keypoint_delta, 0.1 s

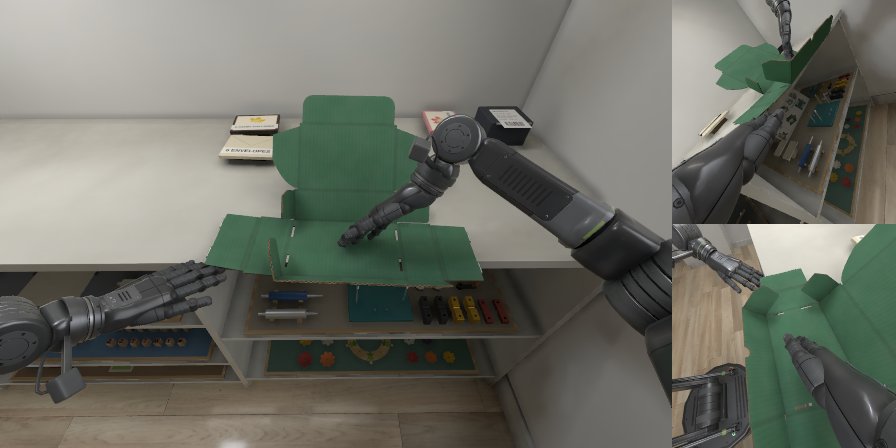R 93 406 319, -2 76 -65, -77 40 49, 30, tips 55 104 75, 27 144 97, 5 153 102, -18 145 97, -39 121 88. L -275 498 256, 17 97 19, -66 26 -71, 30, tips 56 -104 74, 27 -145 95, 5 -153 102, -17 -144 98, -40 -123 85. Base. Head 0 36. Camera 1275, 0 70 71, 100 0 0

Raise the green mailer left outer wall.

R499522503505483489515487481t501501499i500499500m500500500r479483511l499502497 L498465513498502497512499494t500500500i500500500m500500501r500499499l500499499 B500500500 E501500
